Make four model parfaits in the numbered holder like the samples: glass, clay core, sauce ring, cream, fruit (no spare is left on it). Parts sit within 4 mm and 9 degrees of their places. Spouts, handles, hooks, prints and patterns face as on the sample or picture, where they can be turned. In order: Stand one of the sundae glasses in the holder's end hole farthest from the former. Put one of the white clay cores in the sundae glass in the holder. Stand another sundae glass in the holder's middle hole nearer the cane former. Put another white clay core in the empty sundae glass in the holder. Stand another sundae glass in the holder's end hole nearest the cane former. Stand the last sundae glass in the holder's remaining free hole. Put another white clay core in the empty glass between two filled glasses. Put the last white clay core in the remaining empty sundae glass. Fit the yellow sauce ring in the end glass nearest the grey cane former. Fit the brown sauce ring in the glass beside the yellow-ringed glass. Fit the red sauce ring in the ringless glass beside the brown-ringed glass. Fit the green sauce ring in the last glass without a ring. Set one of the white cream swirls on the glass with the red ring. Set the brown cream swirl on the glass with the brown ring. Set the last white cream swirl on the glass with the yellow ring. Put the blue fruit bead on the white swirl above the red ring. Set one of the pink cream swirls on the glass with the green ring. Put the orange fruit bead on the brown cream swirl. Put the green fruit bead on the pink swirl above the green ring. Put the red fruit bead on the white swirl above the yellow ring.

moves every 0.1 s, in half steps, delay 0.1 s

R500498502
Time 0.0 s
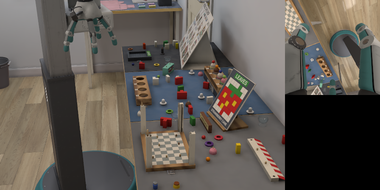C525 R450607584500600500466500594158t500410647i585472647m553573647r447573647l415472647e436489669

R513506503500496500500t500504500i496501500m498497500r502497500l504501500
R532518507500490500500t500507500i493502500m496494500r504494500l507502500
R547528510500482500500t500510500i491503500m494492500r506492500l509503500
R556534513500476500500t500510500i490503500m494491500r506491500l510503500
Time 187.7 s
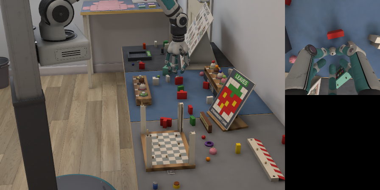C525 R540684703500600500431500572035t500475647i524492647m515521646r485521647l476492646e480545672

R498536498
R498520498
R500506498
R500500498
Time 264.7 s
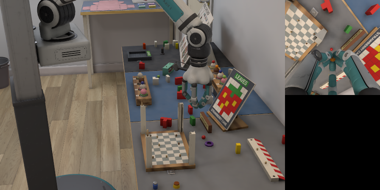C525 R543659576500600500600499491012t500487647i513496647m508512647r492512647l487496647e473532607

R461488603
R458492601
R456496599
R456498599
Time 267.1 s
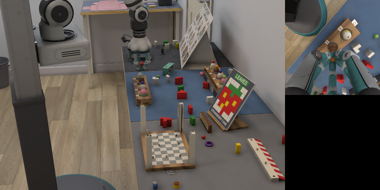C525 R494665674500600500600500491012t500487647i513496647m508512647r492512647l487496647e451512654

hold
R501500496
hold
Rr501497499l503500499
hold
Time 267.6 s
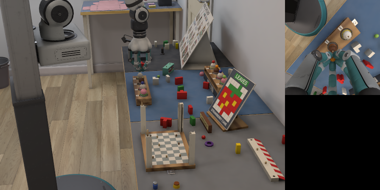C525 R494666673500600500600500491012t500487647i513496647m508512647r492512647l487496647e452512654

hold
R500514498t500506497i491503495m495492495r505493495l509502495
R500532498t500513493i482506489m490485490r511486489l518505489
R500540498t500519488i475509481m485478482r516479482l526508481
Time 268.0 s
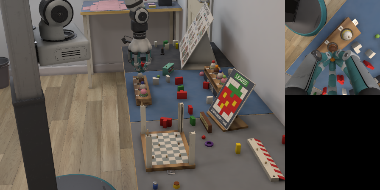C525 R494669673500600500600500491010t500487647i512496647m508511646r492510646l488495647e455514655

R498536498t500519488i474509481m485478482r515479482l525509481
R498526498
R500514498i475508481r515480482
R500510498500498500500
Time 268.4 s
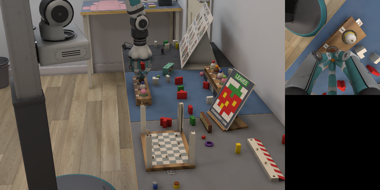C525 R494675674500600500600500491009t500489646i512496646m507511646r492510646l490495646e460517658

R497512497
hold
hold
R497494497t500515490i478507485m488480485r514482485l521509485
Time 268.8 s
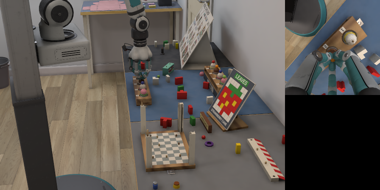C525 R494675673500600500600500492009t500489646i512496646m507511646r492510646l490495646e460518658

R497484497t500512493i482505489m491483489r512486489l516508489
R498486498t500510494i486504491m493486491r510489491l513507491
Rt500508495i488504492m494488493r508491493l511505493
R500496498t500507496i489504494m495490494r506492495l509504495
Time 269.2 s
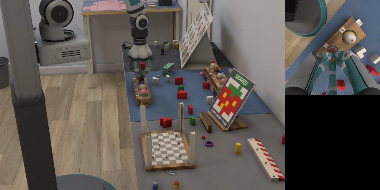C525 R494674673500600500600500492010t500488646i512496646m508511647r493510646l489496646e459517657

Rt500506496i490503494m495491494r505493495l508504495
Rt500506497i491503495m496492495r505494496l507504496
Rt500505497i492503495l506503496
R500502498t500505498i493503496m496493496r504495497
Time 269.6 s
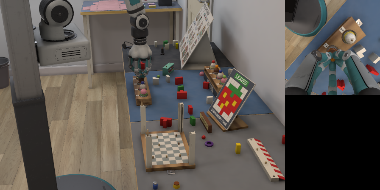C525 R494674673500600500600500492011t500487646i513495646m508511647r492511646l488496646e459517657

R500512498l506503497
R498514498m497493496
Ri493503496
R497502497l506503497
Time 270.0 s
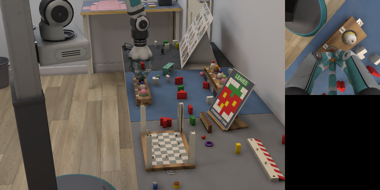C525 R494675674500600500600500492011t500488647i513496646m508511647r492511647l488496647e460518658

Rm497494497r504495497
Rt500504498
hold
R498500498t500502498i497501498m498497498r502498498l503501498
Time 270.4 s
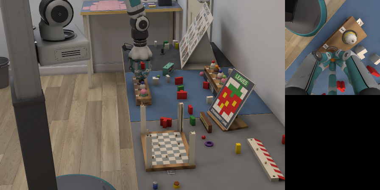C525 R494675673500600500600500492011t500488647i513496646m509511647r492511647l488496647e460518658

R498498498t500501500i499500500m500499500r500499500l501500500
R497498497t500499500i501500500m501500500r500501500l499500500
R497498497m501501500r500501500l499500500
Rt500499500i501500500r499501500l499500500
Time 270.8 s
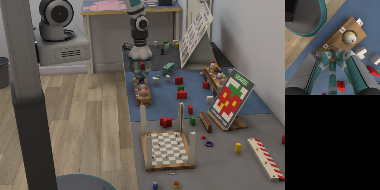C525 R494675673500600500600500492014t500486647i514495647m509513647r492512647l487496647e460518658

Rt500499500i501500500l499500500
Rt500495500i505498500m503504500r497504500l495498500
Rt500493500i507498500m504506500r496505500l493498500
Ri506498500m503505500
Rt500496500i503499500m501502500l496499500
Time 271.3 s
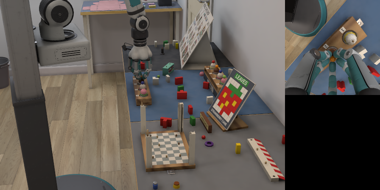C525 R494675673500600500600500492024t500481647i519494647m512516647r489516647l482494647e460518658

R500492498t500499500i499500500m500499500r500500499l499500500
R500472498t500501500i499500500m499499500r500499500
R503456505500504500500t500501500
R517458531500512500500
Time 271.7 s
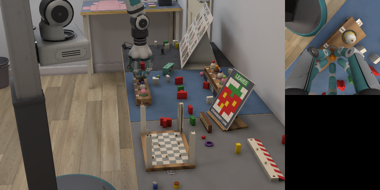C525 R494671674500600500600500492026t500479647i520493647m512517647r488517647l480494647e456515656

R531476557500522500500
R538500572500530500500
R541520577502534500500
R543526577502536500500
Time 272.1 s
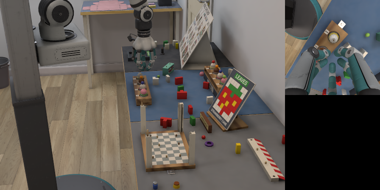C525 R501668686500600500597500474025t500480647i520493647m512517647r488516647l480494647e458518663

R541526575500536500500
R538526574500534500500
R538526572502532500500
R533520560502526498500
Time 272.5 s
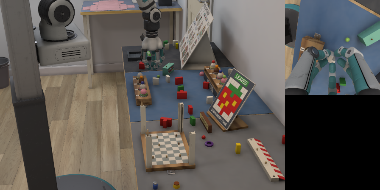C525 R511675705499600499585500448025t500480647i520493647m512517647r488516647l480494647e465528673

R523514542502518498500
R510506520
hold
hold
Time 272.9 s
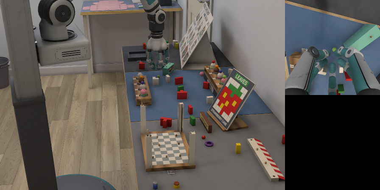C525 R514678711500600500581500441025t500480647i520493647m512517647r488516647l480494647e466532676

R500498498
R502502498
R505520497
R507540496
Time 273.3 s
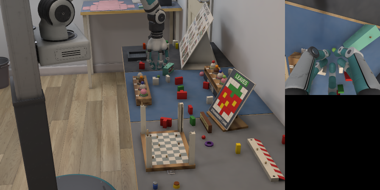C525 R515678711500600500581500441025t500480647i520493647m512517647r488516647l480494647e468533677

R503550497
R500548498
R500534498
R497520497
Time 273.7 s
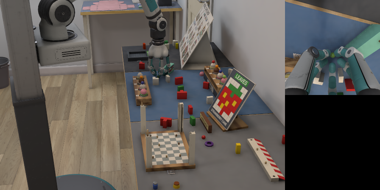C525 R516689711500600500581500441025t500480647i520493647m512517647r488516647l480494647e472540679

hold
hold
R500502498t500501500m500499500r501500500l501500500
Rt500504500i496502500m498496500r503497500l504501500
Rt500505500i495502500m497495500r504496500l505502500
